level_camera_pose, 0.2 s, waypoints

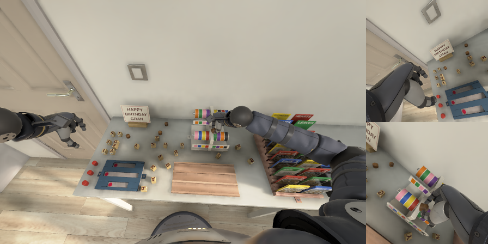R 158 541 402, -7 100 -5, -11 4 99, 9, tips 15 31 124, 15 65 125, 7 45 62, -10 43 56, -22 41 51. L -368 400 268, 0 100 0, 13 0 -99, 38, tips 15 -10 124, 15 -83 125, 6 -43 74, -10 -41 66, -22 -40 59. Base. Camera 1506, 0 77 64, 100 0 0
R539635351493600495489504599009t500500500i500500500m500500500r500500500l500500500 L408600317500600500513500401038t500500500i500500500m500500500r500500500l500500500 B500500500

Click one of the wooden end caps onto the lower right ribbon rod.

R550635349478597491493508599000t501510497i501490497 Lr500500499
